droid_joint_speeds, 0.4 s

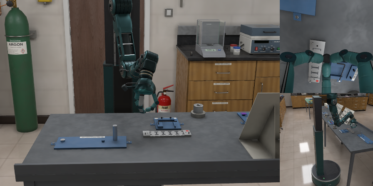R joints -24 15 105 -26 -88 -145, 483 123 103, 0 -1 -100, -95 32 -1, 13, tips 0 -16 138, 15 8 138, -10 6 136. Torso joints 768. Base. Camera 1927 93 640, -96 1 -30, 0 100 0

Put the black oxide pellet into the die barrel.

[-0.60, -0.12, 0.16, -0.13, -0.13, 0.15, 1.00, 0.000, 0.000, 0.000, 0.002, 0.000, -0.001, 0.000, 0.000, 0.000, 0.000, 0.000, 0.000, 0.000]
